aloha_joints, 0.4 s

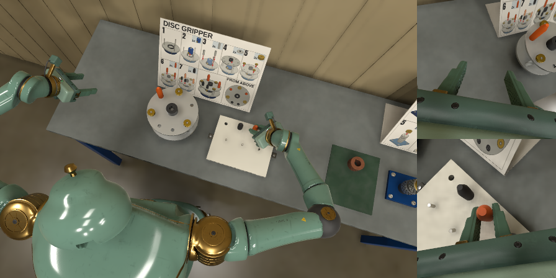R joints 74 77 -93 99 -84 39 -49, 489 -370 907, 42 44 -79, 72 -70 -1, 21. L joints 113 71 -103 119 -106 59 -5, 506 251 1109, 50 -41 -76, -63 -78 0, 66. Torso joints 350. Base. Camera 106 -219 2007, 28 3 -96, 13 -99 1
[1.980, 1.241, -1.790, 2.077, -1.858, 1.036, -0.093, 0.60, 1.289, 1.349, -1.619, 1.723, -1.462, 0.679, -0.863, 0.19, 0.350, 0.000, 0.000, 0.000]

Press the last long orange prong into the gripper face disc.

[1.980, 1.241, -1.790, 2.077, -1.858, 1.036, -0.093, 0.60, 1.393, 1.358, -1.577, 1.847, -1.613, 0.817, -0.707, 0.11, 0.350, 0.000, 0.000, 0.000]
